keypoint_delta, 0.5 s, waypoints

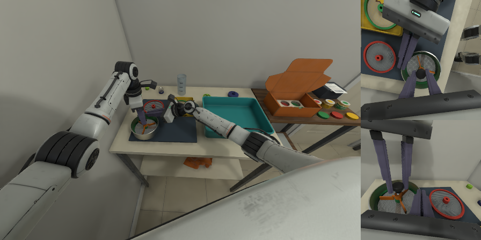R -175 492 479, -88 41 25, 27 0 96, 3. L -190 466 412, 0 100 0, 30 0 -95, 30. Camera 554, 0 75 66, 100 0 0

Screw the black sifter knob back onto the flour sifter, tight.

R501500501500500503498500495 L500496500491500530510500473
